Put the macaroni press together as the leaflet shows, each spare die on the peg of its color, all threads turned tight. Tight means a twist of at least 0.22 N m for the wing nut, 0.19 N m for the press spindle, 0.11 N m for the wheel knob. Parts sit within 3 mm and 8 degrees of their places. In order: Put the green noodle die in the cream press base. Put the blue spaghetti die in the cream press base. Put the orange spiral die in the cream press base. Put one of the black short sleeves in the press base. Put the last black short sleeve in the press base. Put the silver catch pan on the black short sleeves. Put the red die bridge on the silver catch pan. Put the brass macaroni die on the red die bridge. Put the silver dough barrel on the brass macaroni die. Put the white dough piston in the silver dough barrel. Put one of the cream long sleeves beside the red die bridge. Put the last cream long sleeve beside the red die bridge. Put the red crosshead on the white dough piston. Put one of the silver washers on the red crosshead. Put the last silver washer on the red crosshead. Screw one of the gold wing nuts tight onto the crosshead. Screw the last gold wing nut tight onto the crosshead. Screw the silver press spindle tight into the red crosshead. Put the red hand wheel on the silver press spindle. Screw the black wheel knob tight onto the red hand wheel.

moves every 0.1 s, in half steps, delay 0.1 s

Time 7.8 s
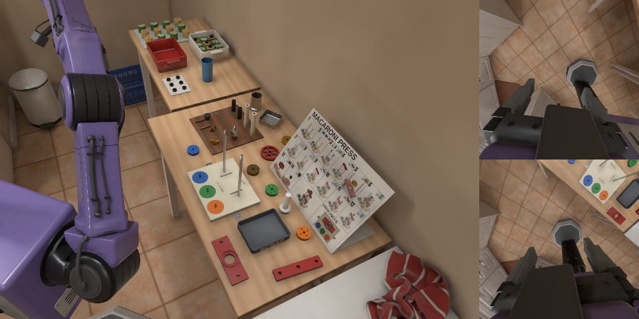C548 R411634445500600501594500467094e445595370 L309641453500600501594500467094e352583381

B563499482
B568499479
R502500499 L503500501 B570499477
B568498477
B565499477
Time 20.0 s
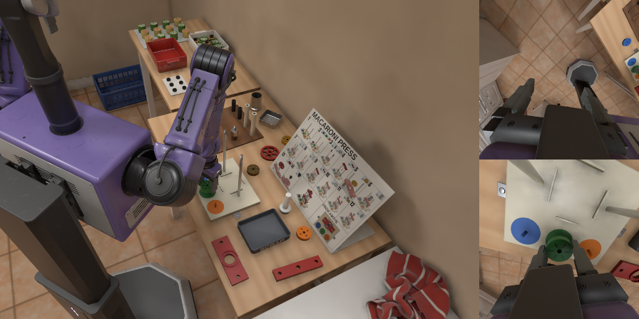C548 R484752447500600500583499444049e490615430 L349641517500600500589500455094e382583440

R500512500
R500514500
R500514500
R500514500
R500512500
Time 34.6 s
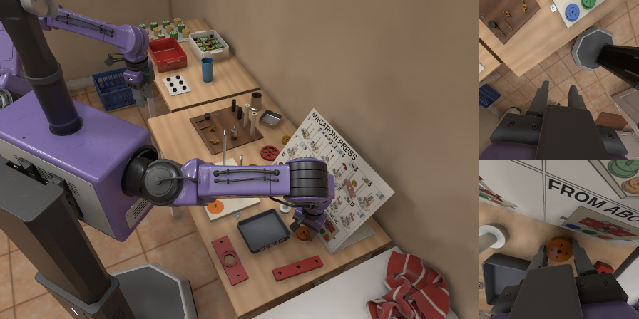C548 R569763407500600500582500443049e542640366 L430685483500600500469500405040e348616488

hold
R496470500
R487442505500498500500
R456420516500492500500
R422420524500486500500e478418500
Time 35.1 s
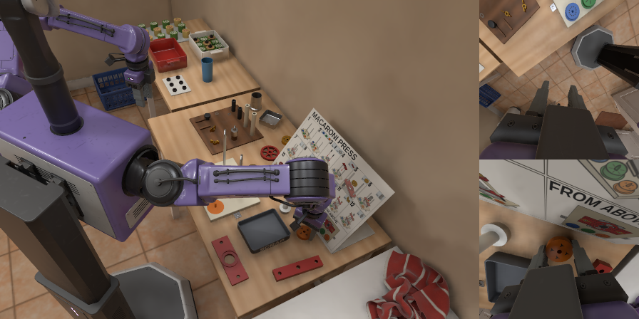C548 R569761407500600500582500443049e542638365 L430685483500600500468500405040e348616488

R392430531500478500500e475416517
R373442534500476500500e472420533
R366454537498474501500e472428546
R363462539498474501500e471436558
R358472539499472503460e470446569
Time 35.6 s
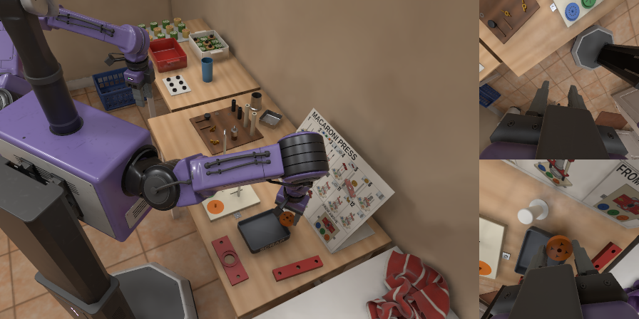C548 R551747413501600500589500454042e537622368 L430685483499600500469500405040e348616488

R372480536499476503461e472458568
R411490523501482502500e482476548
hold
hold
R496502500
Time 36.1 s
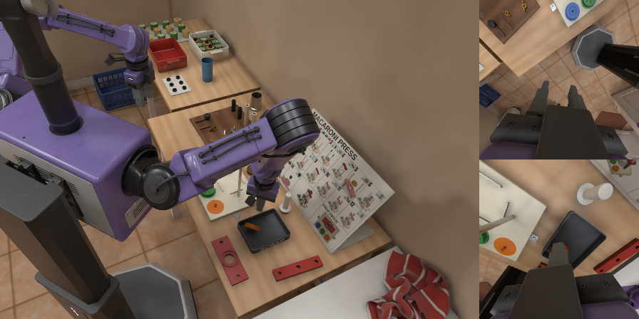C548 R529743419500600500595499467000e532614379 L430685483500600500469500405040e348616488

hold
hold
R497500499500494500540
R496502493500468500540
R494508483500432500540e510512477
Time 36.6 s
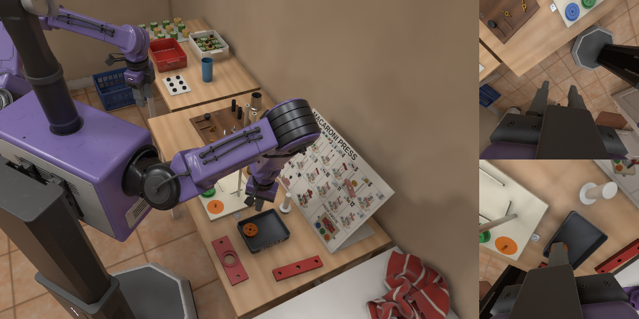C548 R529743419500600500595500468009e532614379 L430685483500600500469500405040e348616488

R491512473500396500518e515520463
R488516468500372500500e517524458
R487516466500360500500e515522459
R487516466500354500500e511520465
R486516464500352500500e509516473
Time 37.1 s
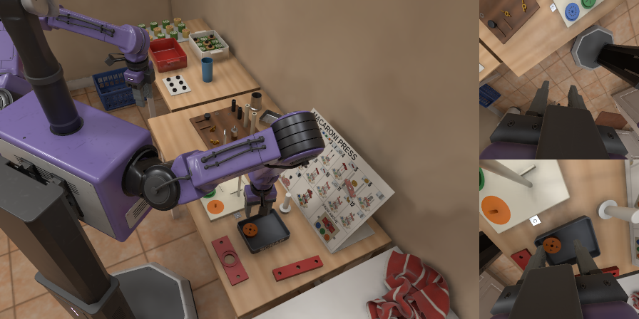C548 R527745414500600500595500530057e535617373 L430685483500600500469500405040e348616488

R487518466500356500500e507512478
R487524471500376500500e510516488
R490528476500404500500e511522495
R494524485500440500500
hold
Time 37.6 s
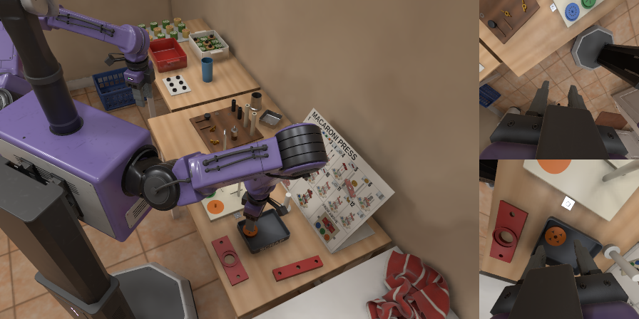C548 R525749408500600500537500593057e536620369 L430685483500600500469500405040e348615488

hold
hold
hold
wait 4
R500502500
R500506500
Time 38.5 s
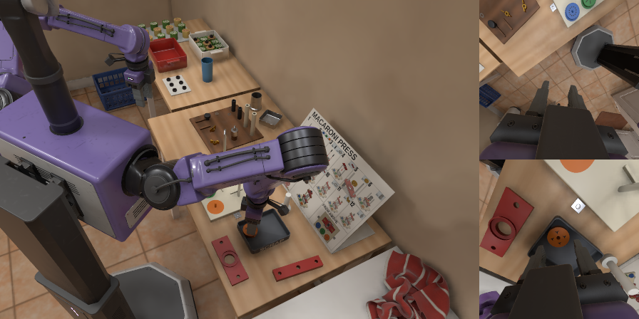C548 R524751407500600500524500597057e537622369 L430685483500600500469500405040e348615488

R500510500
R499514498500502500500
R499514498
R500514500
R500514500
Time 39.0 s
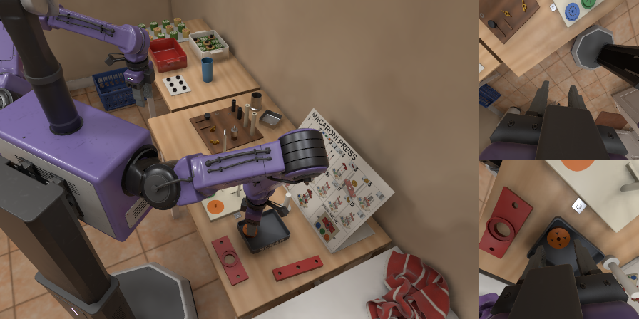C548 R524753407500600500525500597057e538624369 L430685483500600500469500405040e348615488

R500514500
R500514500
R500514500
R500514500
R500514500
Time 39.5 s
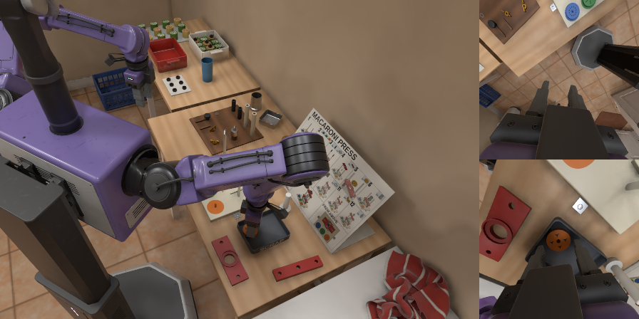C548 R525755407500600500525500597057e539627370 L430685483500600500469500405040e348615488

R500514500
R500514500
R500514500501500497500
R499516498
R500514500
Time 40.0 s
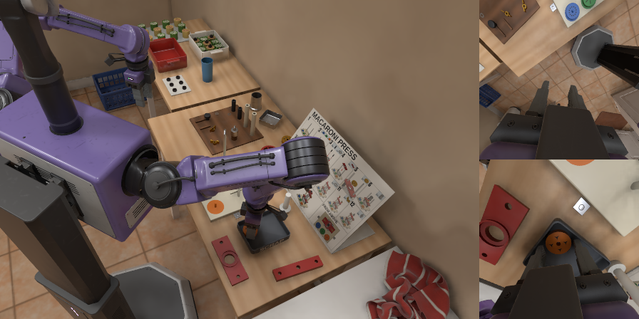C548 R525758407500600500525500597057e540629370 L430685483500600500469500405040e348615488

R500514500500500500500
R500514500
R500514500e504518495
R500512500
hold
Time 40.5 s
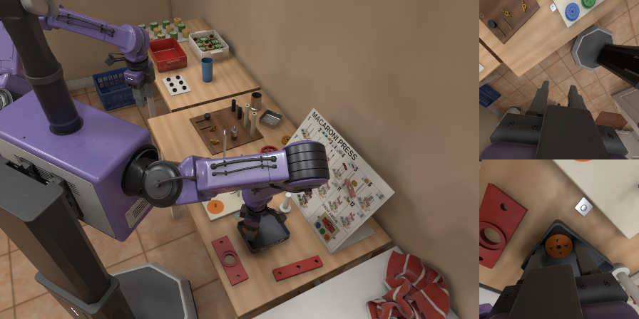C548 R524761407500600500525500597057e541632370 L430685483500600500469500405040e348615488

hold
hold
hold
R500500500500500500460
R500500500500500500460
R500500500500500500460
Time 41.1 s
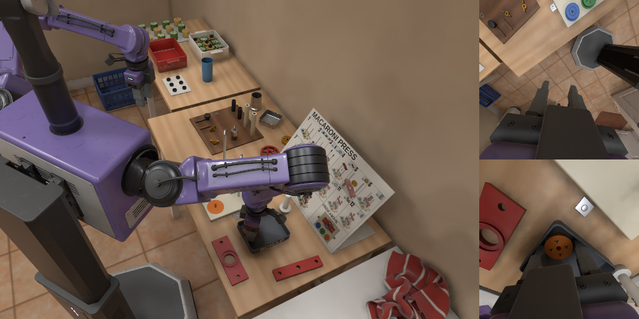C548 R525762407500600500525500597057e541634369 L430685483500600500469500405040e348615488

R500500500500500500490
R500500500500500500490
R500500500500500500490
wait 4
R500468500
R498434501500502500500
R490394507500506500500
R474376515500514500500e449380501
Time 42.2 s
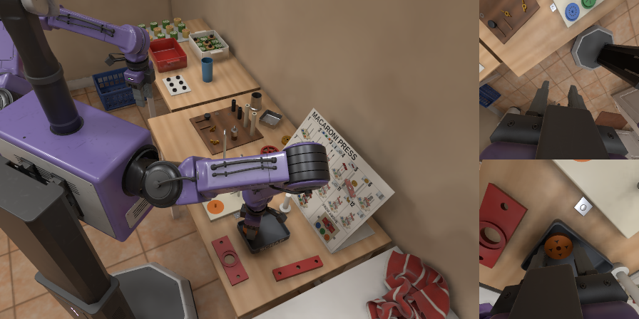C548 R525759407500600500525500597050e540630369 L430685483499600500469500405040e348615488

R446382535500528500500e450398512
R419406553498544501500e460428532
R397448566497558499500e478468572
R385488575497564499500
R384528576500564500500
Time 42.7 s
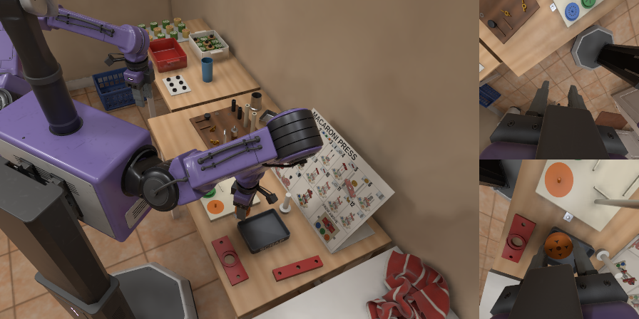C548 R517740413501600500540499592050e532613373 L430685483500600500469500405040e348616488

R389556573501560502500
R407570559502548504500
R432568542502534504500
R458550524502520504500
R480528513503510501500
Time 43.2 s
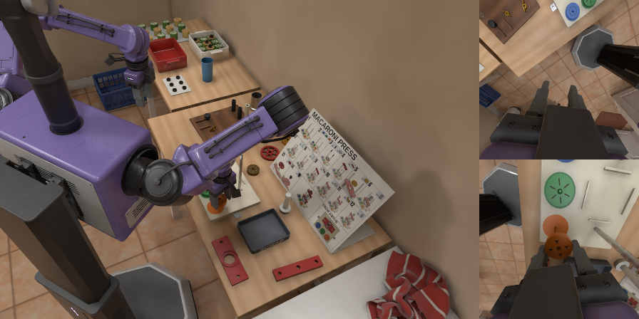C548 R496747427501600498573500568050e530621399 L430685483500600500469500405040e348615488

R493512504
hold
hold
hold
hold
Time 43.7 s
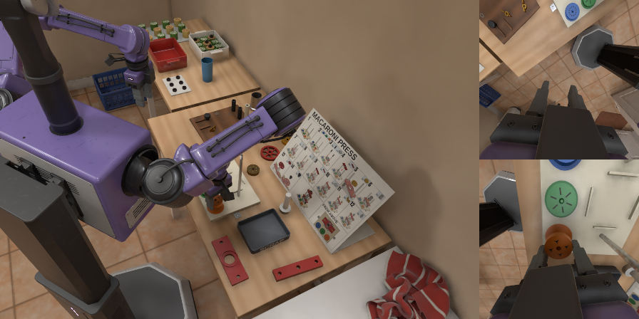C548 R493751428501600499576500565050e530625403 L430685483500600500469500405040e348615488

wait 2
R500500500
R500504500
R501506502
R501508502
R500508500e504512500
R500510500
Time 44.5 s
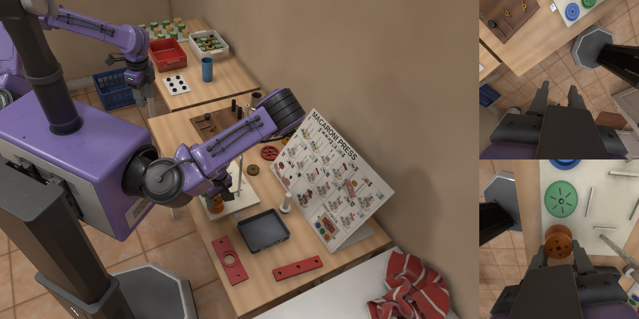C548 R493751428501600499576500565050e530625403 L430685483500600500469500405040e348615488

R499512498
R500512500
R500514500
R500514500
R500514500
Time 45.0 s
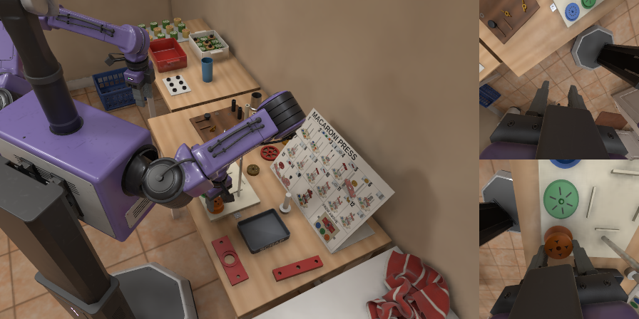C548 R493754428501600499576500565050e531628404 L430685483500600500469500405040e348615488

R500514500
R500514500
R500514500
R500512500
R500512500
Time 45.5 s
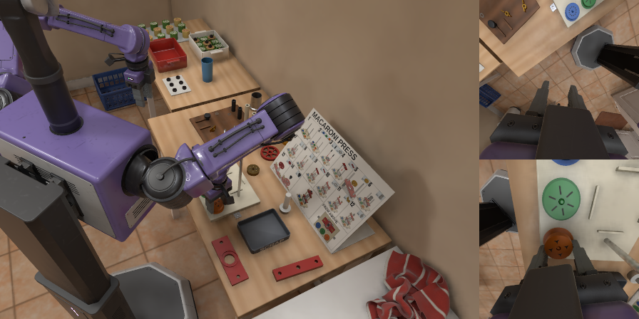C548 R493757428501600499576500565050e531630405 L430685483500600500469500405040e348615488

R499510498
hold
R500504500
hold
hold
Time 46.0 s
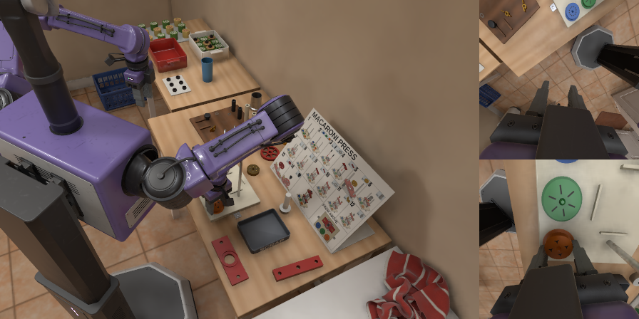C548 R493758428501600500576500565050e531632406 L430685483500600500469500405040e348615488

R500500500498500501512
hold
hold
R500500500500500500500
hold
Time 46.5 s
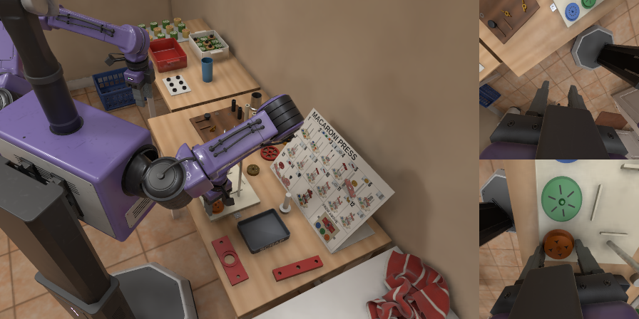C548 R493758428500600499576500565062e531632406 L430685483500600500469500405040e348615488

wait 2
R500472500
R501440502500502500500
R502402508500506500500e491418453
R504380512500510500500e488404437
R505368522500516500500e484402425
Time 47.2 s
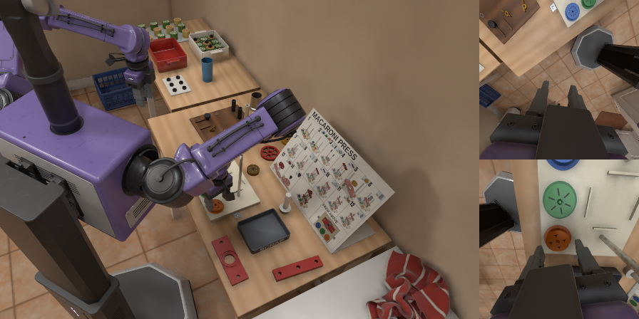C548 R493752429500600499576500565062e530626403 L430685483500600500469500405040e348615488

R507364528500522500500e480408418
R508362534500526500500e479422416
R510362537500528500500e481434415
R508360538498528501500e479444419
R509362540498528501500e479452428
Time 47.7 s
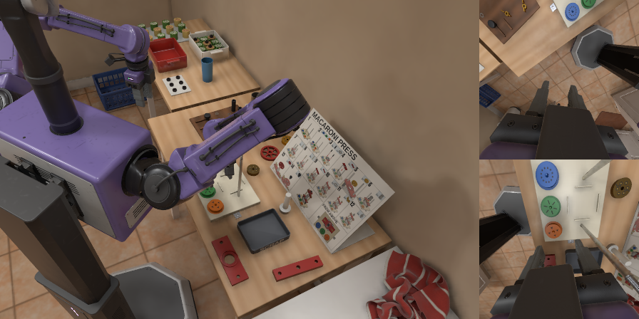C548 R495726434501600500584500553062e527609388 L430685483500600500469500405040e348616488

R509362545498532501500e473456439
R512368550500536500500
R514380558500542500500
R517396563500546500513
R517414568501548502500
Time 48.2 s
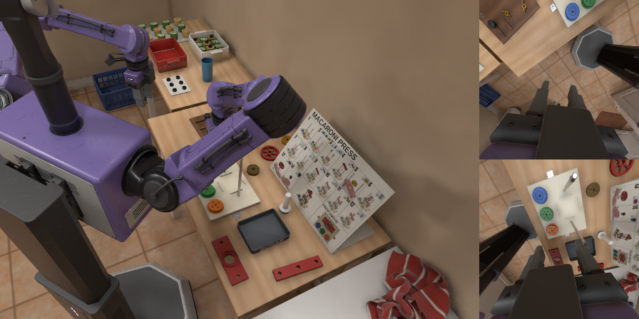C548 R498698443501600500595500531062e522600376 L430685483500600500469500405040e348616488

R520430569501550502500
R519444567500548500500
R518456561500544500500e474484536
R511472544500532500500
hold
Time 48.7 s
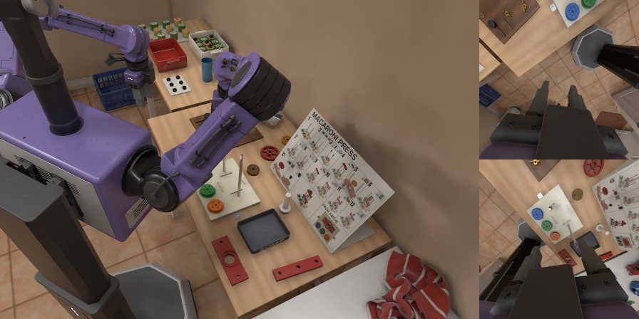C548 R501686456500600499600500500075e514594381 L430685483500600500469500405040e348616488

R503494510
hold
hold
hold
hold
B506500495
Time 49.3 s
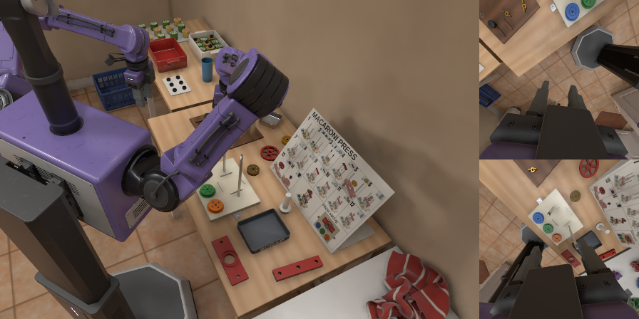C548 R502685458500600500600500495075e514594383 L430685483500600500469500405040e348616488

B516500487
B529499476
B540499465
R508506507 L509504509 B551498456
B559497451
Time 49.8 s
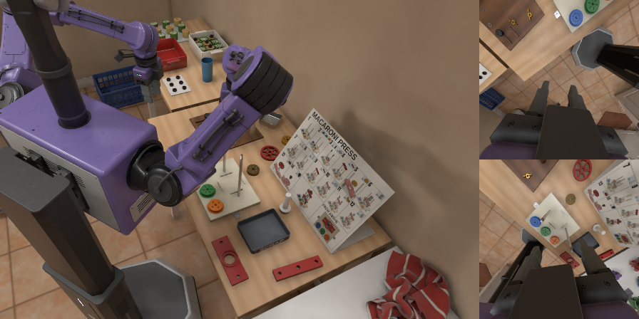C548 R507684460500600500600500491075e518594386 L436684488500600501465501406040e358616499

B566496445
L504500498 B570496443
B573496442
B573495441
R502500499 B571495443
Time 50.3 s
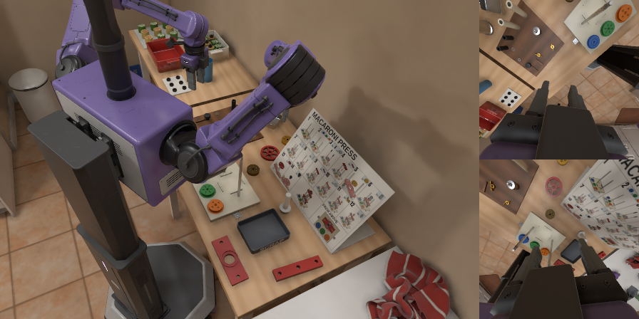C548 R539685470500600500596500472075e534594394 L475685510500600500448500415040e397615534

B566496448
B560497456
B551497461
B542498467
L495498498 B530498477
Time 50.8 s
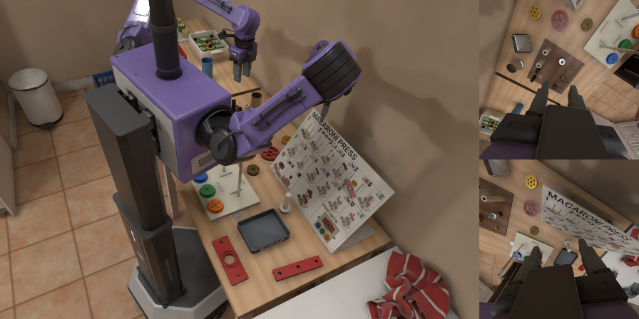C548 R570685472499600500590500455075e550594398 L514685523499600500433500425040e440615560

R495498498 B518499488
L493498499 B506499494
R493496499 B496499491
B489499477
B483500459
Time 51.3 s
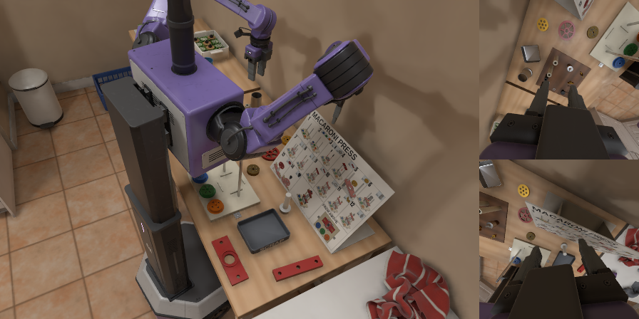C548 R578685472499600500587501451075e555594399 L525685526499600500430500429040e452615566

R501500493 L501498493 B478500444
B473501433
B469501425
L496498497 B467502416
R495496498 L497498499 B465502413
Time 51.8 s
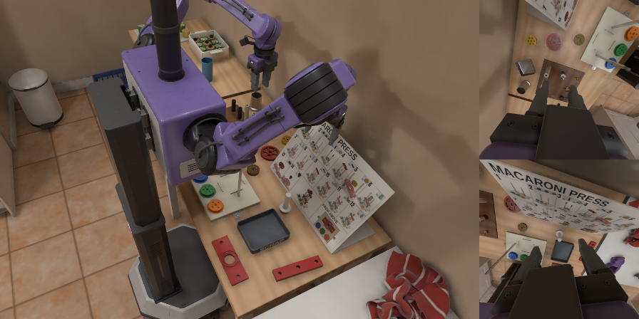C548 R571685444499600500578500437075e536594377 L528685506499600500419500442040e464615559

B464503411
B464503414
B467503417
B470502427
B474502437
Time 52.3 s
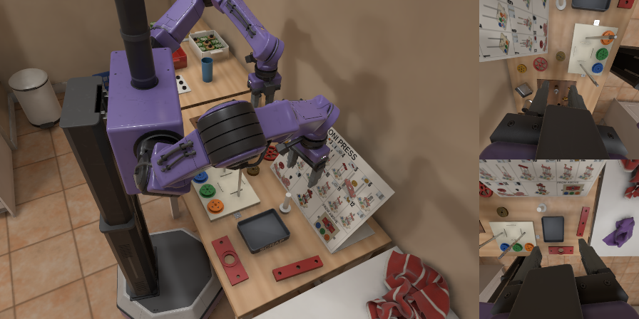C548 R551685404500600500557500418075e499594349 L527685476500600501406500467040e481615544

B479501450
R503500505 L501502506 B485501462
B491501479
R505502504
L502500504
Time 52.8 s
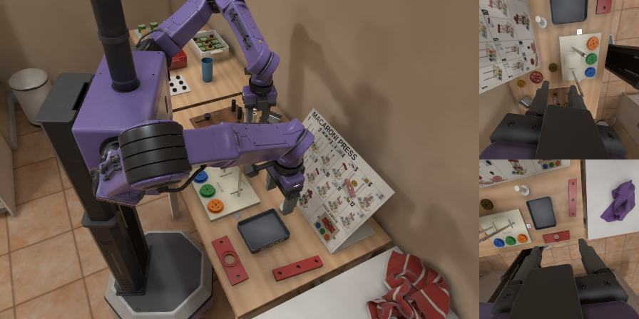C548 R535684385500600500543500410075e475594339 L523685460500600501402500482040e488615535

hold
R502500504
hold
hold
L500500500
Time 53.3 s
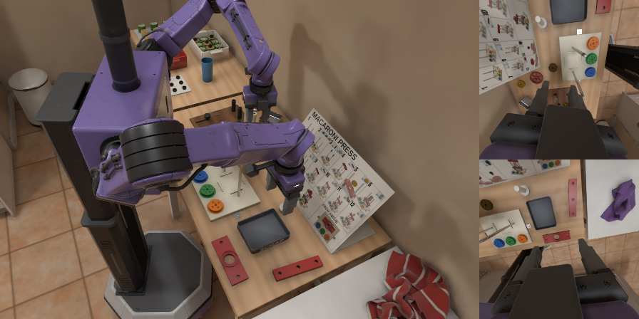C548 R536685386500600500543500410075e475594339 L523685460500600500402500482040e488615535

hold
hold
R483524484 L496514527496500500500 B500500500
R464548465 L488528556490500498500
R445580450 L484546591485500497500
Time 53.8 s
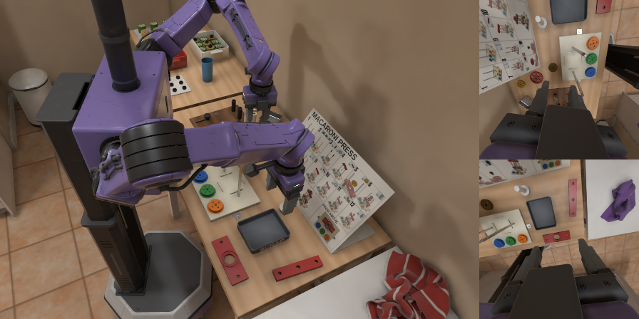C548 R536685386500600500543500410075e475594339 L523685461500600500402500482040e488616535

R434600446e487520457 L480556614480500497500e411588620
R427618454e501522466 L477564626478500496500e390606622
R425628464e517522480 L477568631478500496500e373616612
R429634480e539520505 L477568631478500496500
R431638493e560520530 L477568631479500495500
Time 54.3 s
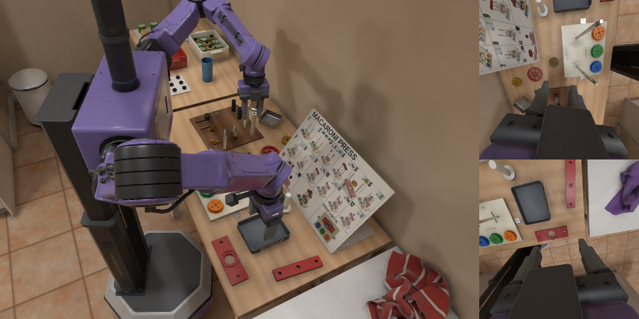C548 R524704376500600500543500410075e474598332 L520695481502599487402500482040e471631557

R435640509e585522560 L478568633480500497500
R439640520e603526591 L476568634480500497500
R442638527e614534626 L477568635479500498500
R446634530e614546651 L477568635478500496500
R451620527e599560627 L479568634478500496500
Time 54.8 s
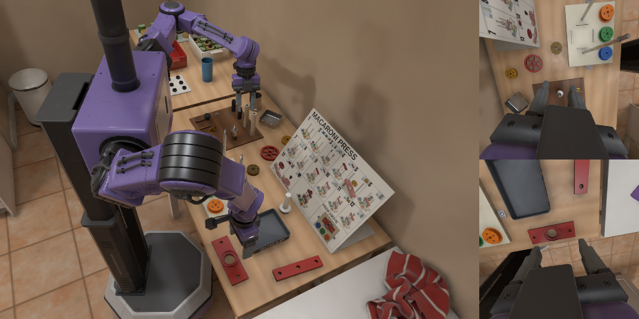C548 R513728377500600500543500410075e490602344 L516707504505597474402500482040e443652567

R461600525e576572569 L478568633478500496500
R474566515e546560519 L477566631480498497500
Re522538495 L476564629480498497500
L477564631480498497500
L476564634478500496500
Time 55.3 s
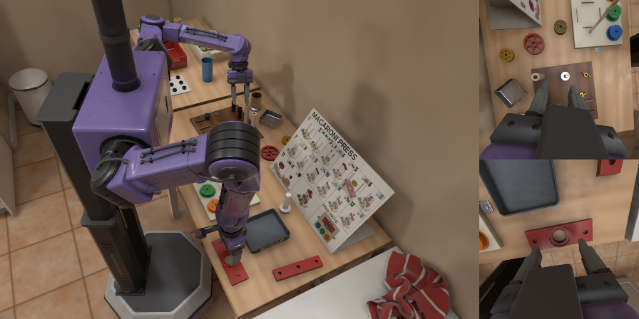C548 R505749381499600500543500410075e504613359 L512721532508591459402500482040e425664564

L477566635478500496500
L479566634478500496500
L479564630479500495500
L480562627479500495500
L480556614482500496500e570478514
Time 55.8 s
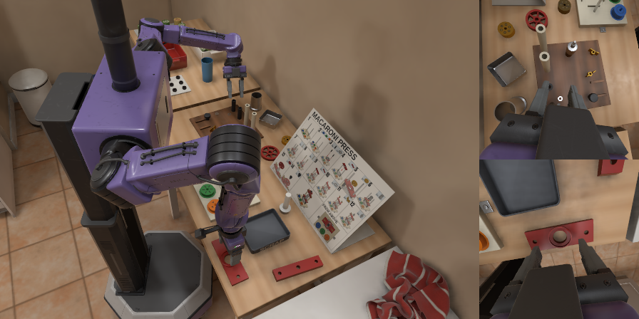C548 R505749381500600500543500410075e504614358 L508732555509584446402499482040e425665564

L483546599485500497500
L491528570
hold
L498504519502498499500
hold
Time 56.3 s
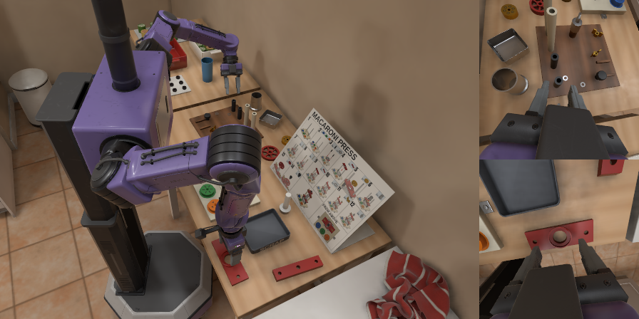C548 R505749381500600500543500410075e504614358 L505742574511576436402499482040e438659566

hold
hold
hold
hold
hold
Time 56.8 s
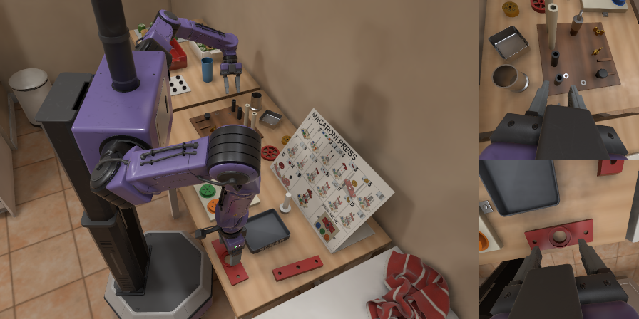C548 R505749381500600500543500410075e504614358 L505742575512577437402500481040e438659566

hold
hold
L503516485
L506532472499500498500
L507538465
L505536470
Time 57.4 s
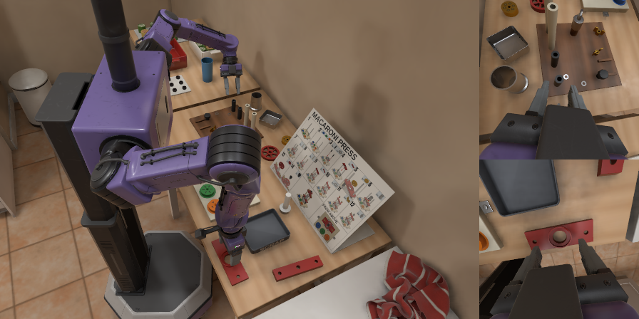C548 R505749381500600500543500410075e504614358 L505744574512577437402500482040e439659566

L504528478e544468498
L503526480e544470498
L504524482e540480495
L504522482e530488498
L504516487e521494496
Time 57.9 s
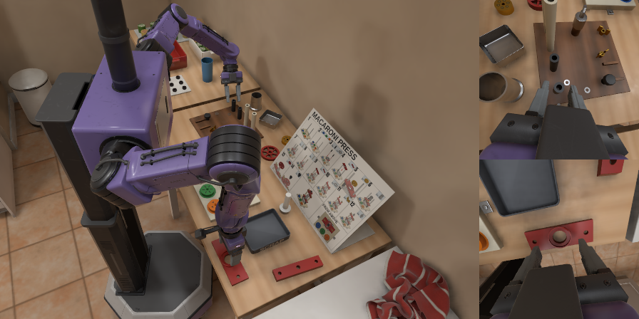C548 R505749381500600500543500410075e504614358 L506750568512576437402500482040e447653567

Le511498499
hold
hold
hold
L500500500500500500460
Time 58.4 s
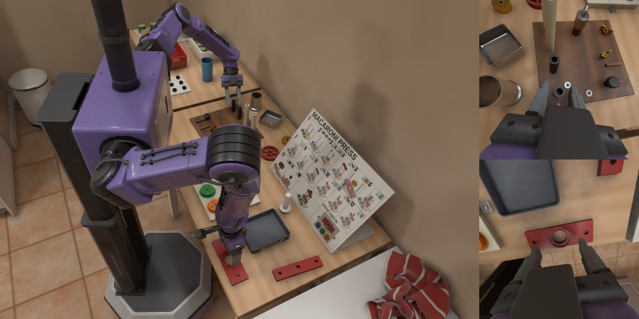C548 R505749381500600500543500410075e504614358 L506752567512577437402500481040e449652566

hold
hold
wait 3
L499474498500502500500e441532503
L500450496e399566500
L500424487500502500500e378582495
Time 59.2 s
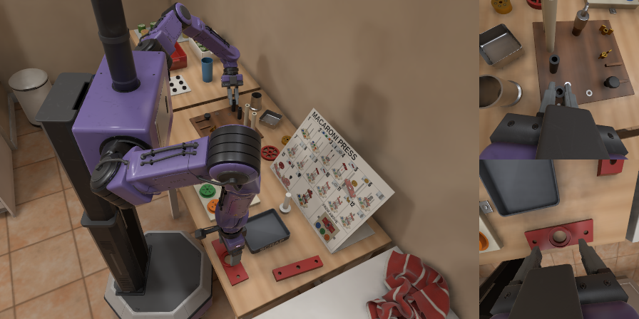C548 R505749381500600500543500410075e504614358 L506752567512577437402500481018e448653566

L496402471500506500500e390570487
L491390444500512500500
L488394412500520500500
L486406386501528502500
L485420366500532500500
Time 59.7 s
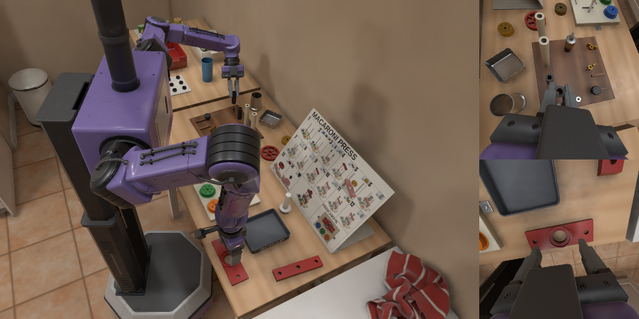C548 R505749381500600500543500410075e504614358 L506734560509577436401501487018e427665565

L483426358498534501500
L483430353498534501500
L485430353498534501500
L485430353498534501500
L485430353498536501500
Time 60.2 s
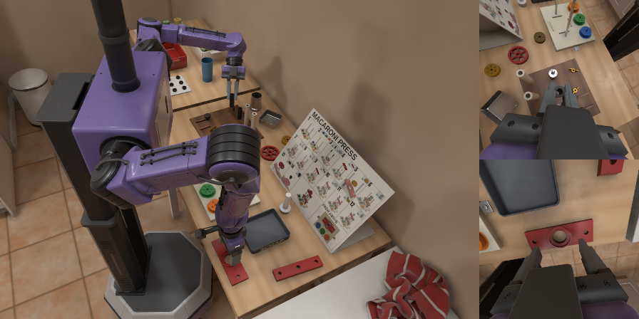C548 R505749381500600500543500410075e504614358 L503720534496577437400501507018e423665564

L483432353498536501500e544482511
L483432353498536501500e558478513
L483432353498534501500e576462513
L483430353496534502500
L483430353497534504500
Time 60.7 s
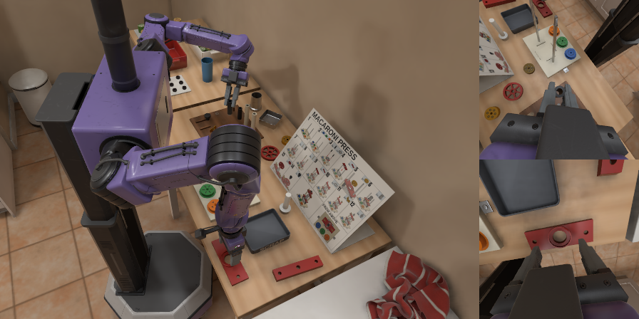C548 R505749381500600500543500410075e504614358 L501707507482578440405501530018e431661566

L483430353496534502500
L484432355498534501500
L483442367498530501500
L485464393498524501500
L489486422498516501500
